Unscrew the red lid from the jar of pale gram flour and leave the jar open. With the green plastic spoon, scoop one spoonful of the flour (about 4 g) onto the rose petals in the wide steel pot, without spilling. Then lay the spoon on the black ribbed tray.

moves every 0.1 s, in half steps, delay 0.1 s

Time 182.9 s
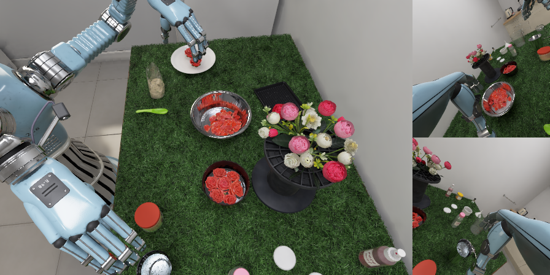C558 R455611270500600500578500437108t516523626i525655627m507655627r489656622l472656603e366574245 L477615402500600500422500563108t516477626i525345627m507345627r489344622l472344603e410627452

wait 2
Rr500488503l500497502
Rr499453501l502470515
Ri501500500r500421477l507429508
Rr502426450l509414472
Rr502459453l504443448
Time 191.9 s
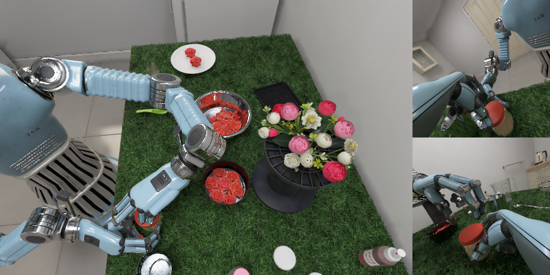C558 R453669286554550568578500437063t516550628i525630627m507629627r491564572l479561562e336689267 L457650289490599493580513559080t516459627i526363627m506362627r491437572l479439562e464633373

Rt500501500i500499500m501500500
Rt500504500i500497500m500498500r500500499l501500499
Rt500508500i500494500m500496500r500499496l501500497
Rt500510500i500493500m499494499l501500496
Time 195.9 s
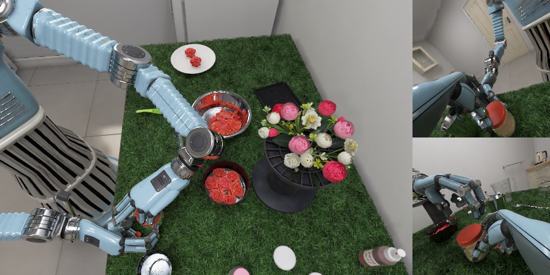C558 R453669286554550568578500438055t516555628i526627627m507625627r490565558l478563551e323648280 L457650289490599493580513559080t516459627i526363627m506362627r491437572l479439562e448602365

hold
Rt500506500i499495500m500496500 L500504502500494500500
Rt500501500i500499500m500499500 L499510504500488500500
R502498502500498500500t500498500i500502500m500502500 L499514506498484500500
R502498502500494500500t500496500i500504500m500504500 L499516506498482498500
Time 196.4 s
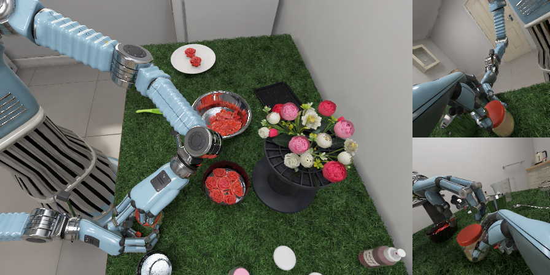C558 R453669286554550568578500438055t516554628i526627627m507625627r490565558l478563551e323648280 L457652289490599493577512562080t516459627i526363627m506362627r491437572l479439562e448604368

R502498502500490500500t500493500i500506500m500507500r500500501l500500501 L499520506500482500500
R504498503500488500500t500490500i500509500m500509500r500499506l501499505e506482467 L499522504500484500500
R504498503500488500500i500504500r500499505l502497506 L500522502500490500500
R504498503500486500500r500499509l501499505 L500520502498494500500
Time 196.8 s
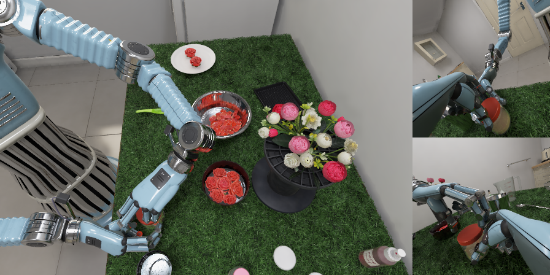C558 R453669287549550571582500443070t516547628i526634628m507632628r490564560l478562552e324645274 L457656290492599492569512572080t516459627i526363627m506362627r491437572l479439562e447609377

R504498501500486500500r500500505l502498505 L500520502
R504498501500488500500r500501504 L500518502500498500500
R502498500500490500500r500500503l501500503 L500514500
R500498500500492500500r500500503l501501502 L500510500
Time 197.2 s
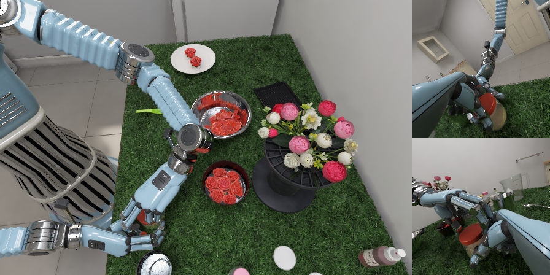C558 R454669287542550576587500451076t516543628i526635627m507635627r490563568l479559560e327639264 L457661290492599491566512574080t516459627i526363627m506362627r491437572l479439562e446611378

Rl501501502 L500506500
Rr500500502l501501502
hold
Rt500500499
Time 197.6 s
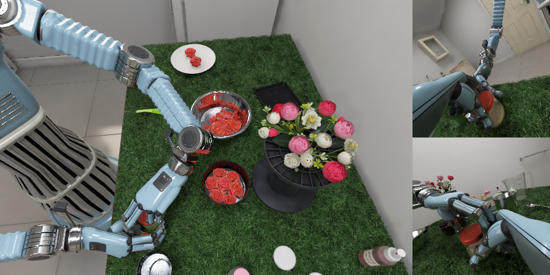C558 R454669288540550577589500454077t516542628i526635627m507635627r491563571l480560562e329636261 L457662290492599491566512574080t516459627i526363627m506362627r491437572l479439562e445612377

Rt500504500i500495500m500495500 Lt500495500i500505500m500505500
hold
Rt500505500i500495500m500495500 Lt500495500i500505500m500505500
Rt500505500i500501500m500495500 Li500502500m500502500
Rt500505500i500501500m500501500 Lt500491501i500507501m500507500r500500497l501500498
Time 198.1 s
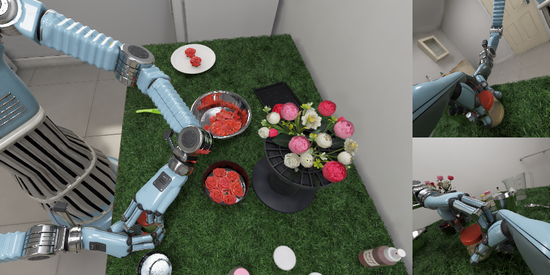C558 R454669287540550577589500454069t516546628i526631627m507631627r491563572l480561563e329636261 L457662290492599491566512574072t517455628i525366627m506366627r491437572l479439562e445612377

Rt500502500i500497500m500498500 Lt500484501i499513501m500512500r500501496l501500496
Rt500509500i499491500m500492499r500500497l500500497 Lt500481500i499514501m500514499
Rt501516500i499487500m500486499r500499496l501500496 Lt500482499i499515500m500515499r500500496l501500497
Rt501518500i499486500m500486499 Lt500483499r500500496l501500497
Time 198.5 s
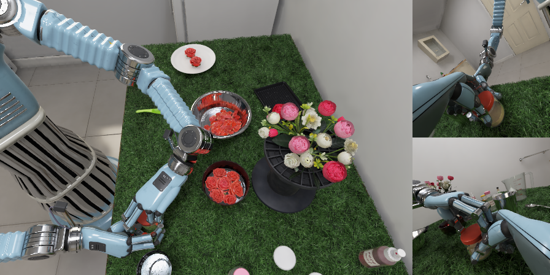C558 R454669287540550577589500454064t516550628i526631627m507630627r491563571l479561562e329636261 L457662290492599491566512574066t517450629i525368628m506367627r491438569l480439559e445611378

Rt501519499i499484499m500484498r500500496l501500496 Lr500500496l500500497
Ri499484500r500500496 Lr499500496l500500497
Rr500500496l501500497
Rr499500496l500500497 Lr499500496l500500497
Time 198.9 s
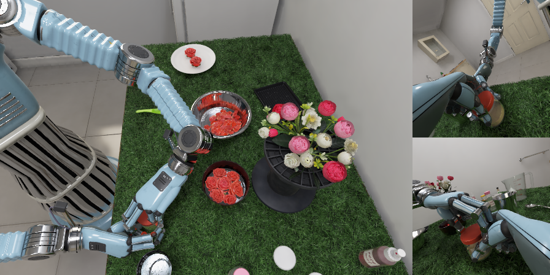C558 R454669287540550577589500454060t516553628i526630627m507629627r491563566l480561557e328636261 L457662290492599491566512574066t516450628i525368628m506368628r491439564l479439555e446611378

hold
Rr499500496l500500497 Li500515500r500499497l500499497
L498508500
Rr500501497l500501497 L498512500
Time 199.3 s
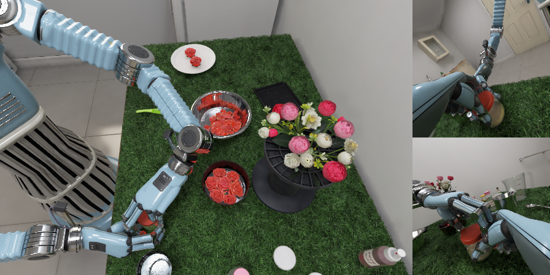C558 R454669287540550577589500454060t516553628i526630627m507629627r490562562l479561554e328636261 L457662290492599491566512574066t516450628i525368628m506368628r491439560l478438552e446611378

L496516499500496500500r499498499
L496518499500490500500
Rr499502499 L496518499500484500500
L498518502500480502500t501483499i498514500m500514499r500498499
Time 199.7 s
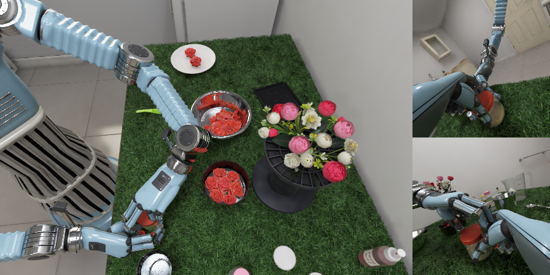C558 R454669287540550577589499454060t515553628i526630627m507629627r491563559l478562551e328636261 L457662290493599490563512577065t516449628i526368628m506368627r490437559l478437551e445612380

L498518502500478502500
L498518500500476500500
L498518500500476500500
L498518502500476502500e493506537
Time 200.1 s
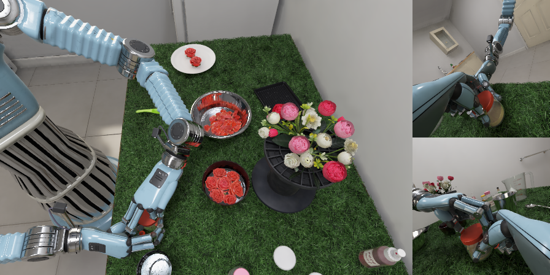C558 R454669287540550577589500454059t514554628i526630628m507629627r490564558l478562551e329635260 L457662290495599490551511585065t512449628i527368628m507367627r491435558l478437551e444614388

L498518500500474502500
Rt505516499m499484498 L498518500500472502500
L498518500500472502500
L498518500500472500500
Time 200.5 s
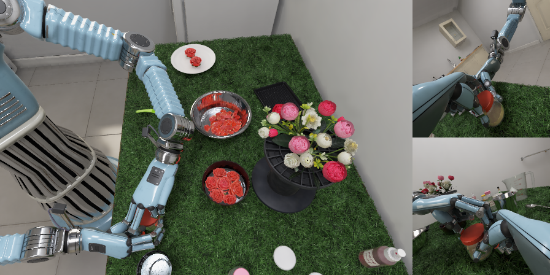C558 R454669287539550577589500455059t513554628i527630628m507629627r490564558l478562551e329634259 L457662290496599489537512592065t511449628i527368627m507368628r491435558l478437551e444614394

L498518500500466500500
L498518502500460502500
L498520502500458502500
L498520500500458502500
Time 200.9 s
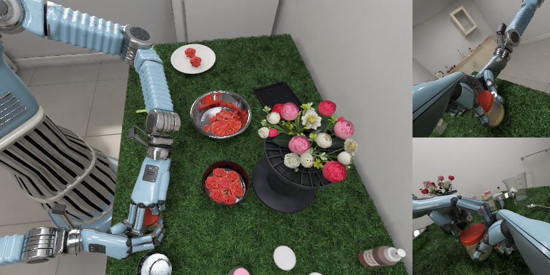C558 R454669287538550578590500456059t514554628i526630628m507629627r490564558l478562551e329633258 L456662290499599489517511598065t511449628i527368627m508368628r491435558l478437551e443612402

Rt506517500i498484499 L498520500500458502500
L496520499500458502500
L496520499502458502500
L498520498502458502500
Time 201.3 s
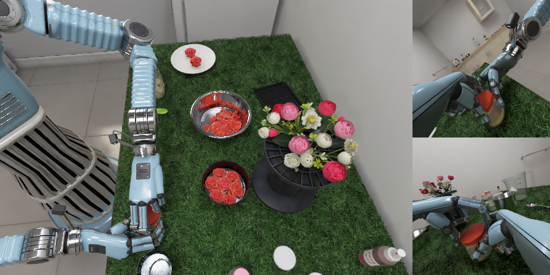C558 R454669287539550578590501455059t515553628i526629628m507628627r490564558l478562551e329633258 L456662290502599488490513599065t513449628i527368627m507368628r491435558l478437551e441614407

L498518498500458502500
L498516500500460500500
L500514498500460500500
L500512498500460500500
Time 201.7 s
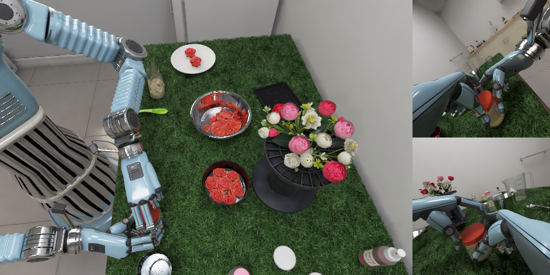C558 R454669287540550577589499455059t515554629i526629628m507628627r490564558l478562551e329634259 L455662290505599489462512592065t514449628i526368627m506368628r491435558l478437551e431628405

L500512500500462500500
L500510498500462500500
L500508498498462500500
L498506498498462500500
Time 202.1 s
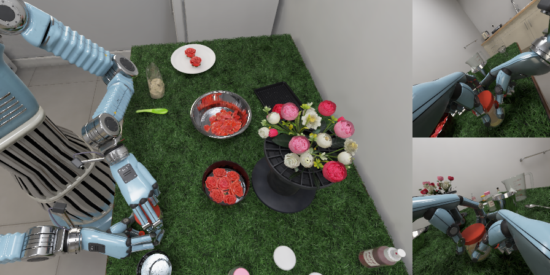C558 R454669287540550577589499454058t516554629i526629628m507628627r490564558l478562551e329635260 L455662290507599492438511577065t514449628i526368628m506368628r491435558l478437551e421638397

L498504498500462498500e464528454
L498504498500464498500
L498502498500470498500
L498502498500478498500
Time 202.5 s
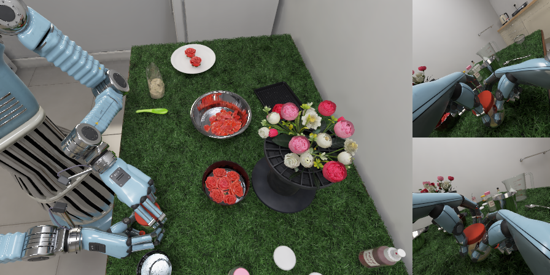C558 R454669287540550577589499454058t516553629i526629628m507627627r490564558l478562551e329635260 L455662290509599494419511557065t514449628i526368628m506368628r491435558l478437551e414645387

L500502498498488498500
hold
hold
L500500500500500500500
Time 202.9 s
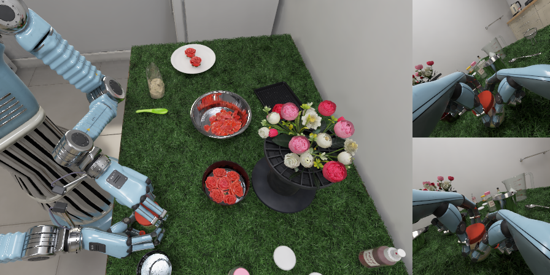C558 R454669287540550577589499454058t516553629i526629628m507627627r490564558l478562551e329635260 L455661290510599495413511549065t515449628i526368628m506368628r491435558l478437551e411646383

hold
hold
hold
L500500500500500500500
hold
